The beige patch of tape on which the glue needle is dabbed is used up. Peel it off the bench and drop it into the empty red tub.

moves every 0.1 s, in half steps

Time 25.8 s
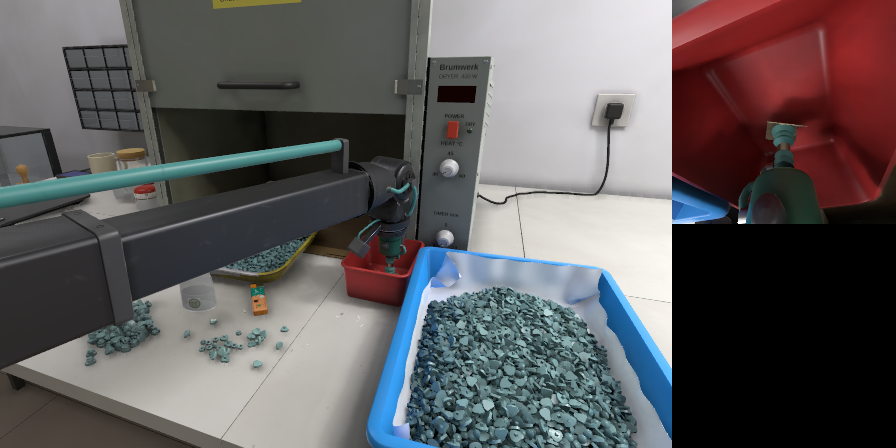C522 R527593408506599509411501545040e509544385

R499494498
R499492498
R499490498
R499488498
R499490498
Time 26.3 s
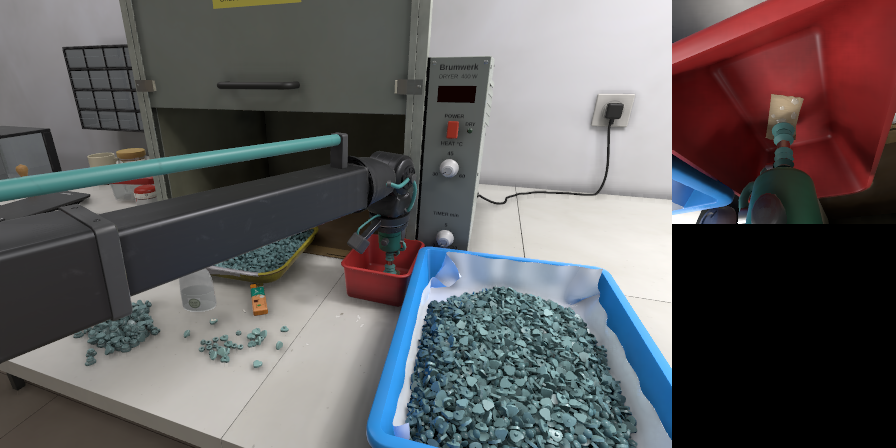C522 R527590408506599509411501545040e508542384

R500494500
hold
hold
hold
hold
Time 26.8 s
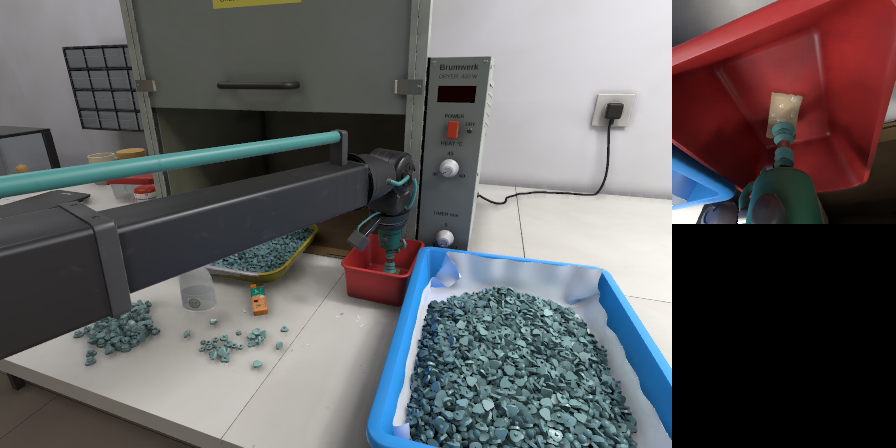C522 R527590408506599509411501545040e508541384

R499484498
R499464498498500501500
R496432493
R491410484
R482400471
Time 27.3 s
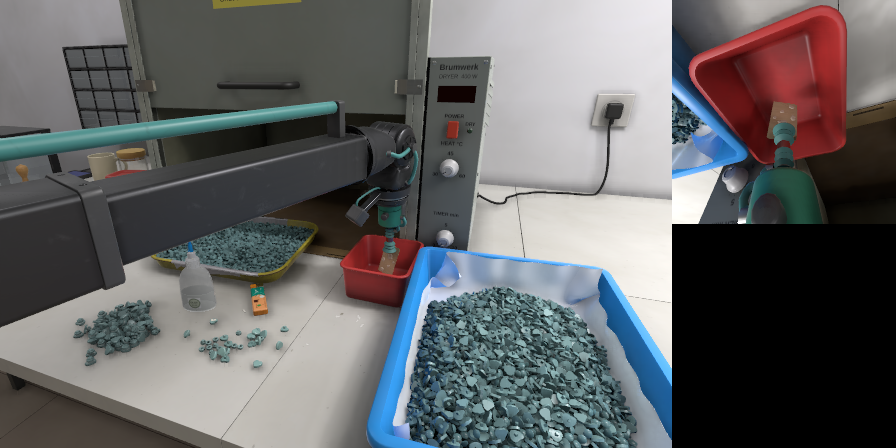C522 R526576406505600508411501545040e507528383

R472410458497500499500
R462428441
R453448428
R446470416498500501500
R442490413
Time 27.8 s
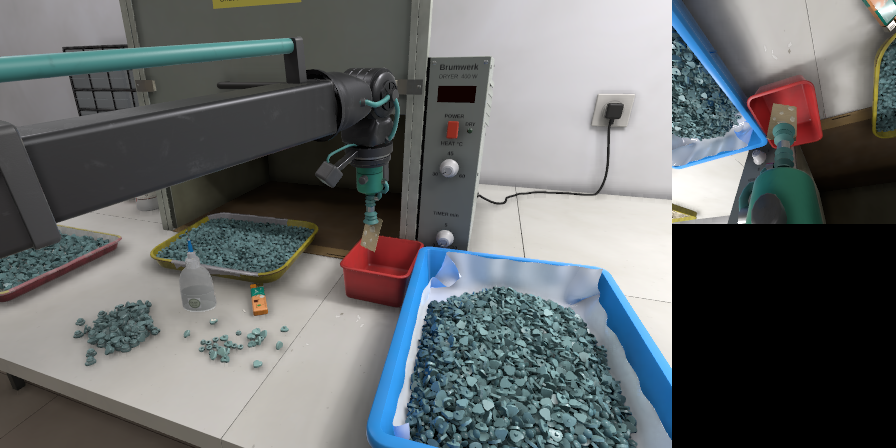C522 R515558389505600507411502545040e496513366

R443506415
R442518413498500501500
R445530414
R448542419497500499500
R455558431
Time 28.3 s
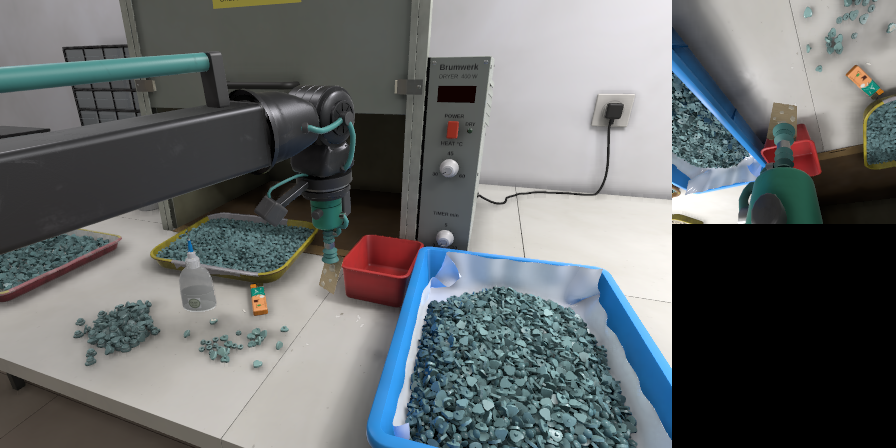C522 R499565365505600506411502545040e480518344

R460570440
R474560462
R488548482
R502544499501500497500
R509542509504500495500
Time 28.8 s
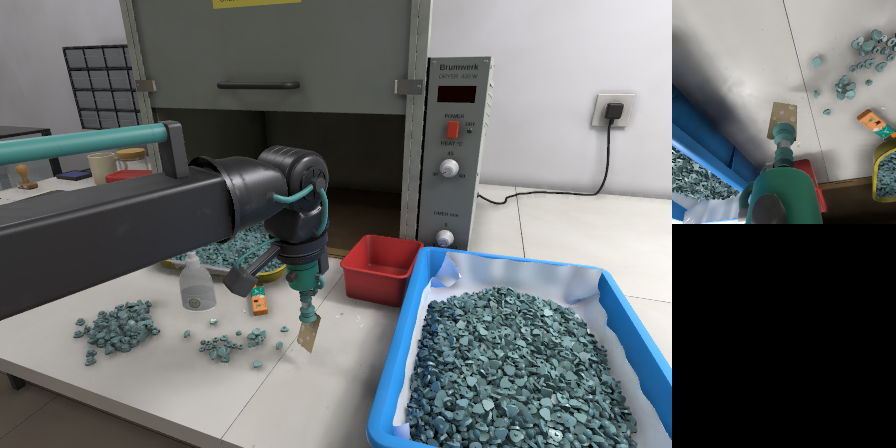C522 R493579356506600505411503545040e473532335

R514540513507500492500
R517532514509500491500
R518528515509500491500
R518526515508500489500
R514522513509500488500
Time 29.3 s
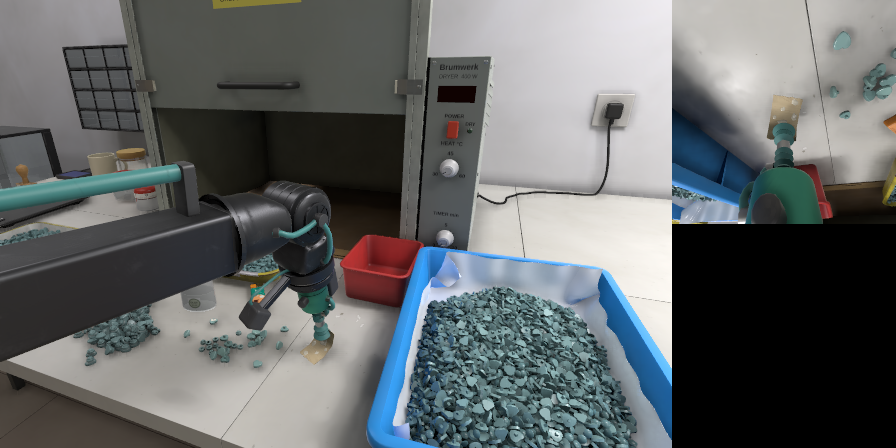C522 R498589360515598512411508546040e474541336

R510520510510500490500
R507518505
R504518503
R500516500
R500516500
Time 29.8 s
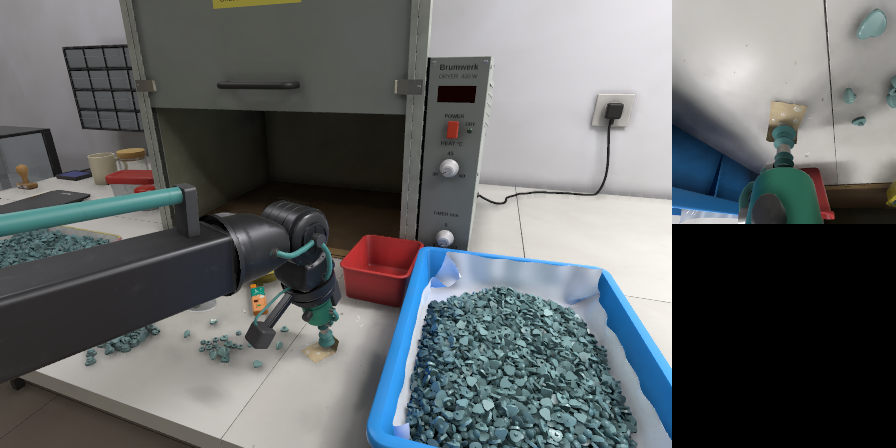C522 R499594362519597517412510546040e473546335

R500514500
R503510501
hold
hold
R501500502
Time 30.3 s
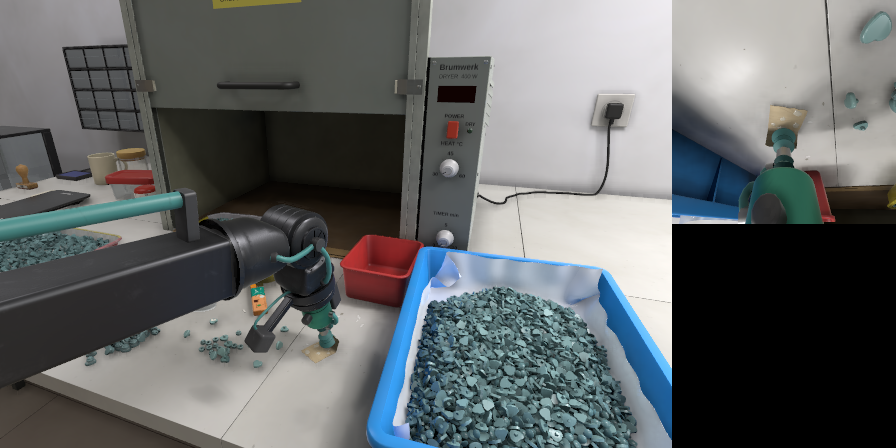C522 R499595362520597517412510546040e473547335

R503494501
R503494498
R504498495
R507500492
R510502490
